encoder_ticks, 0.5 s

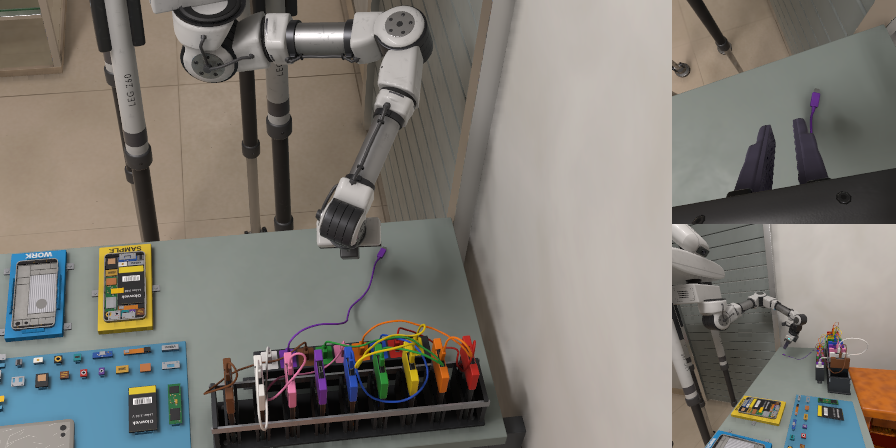R joints -67 105 107 113 -103 -101 -24, 577 171 100, -45 28 -84, 34 93 13, 19. Torso joints 653. Base. Camera 1721 -283 1624, -60 22 -77, 31 95 3
1283,3239,3267,3339,875,903,1775,19,653,0,0,2048

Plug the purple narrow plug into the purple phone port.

1422,3206,3450,3200,939,830,2046,19,654,0,0,2048
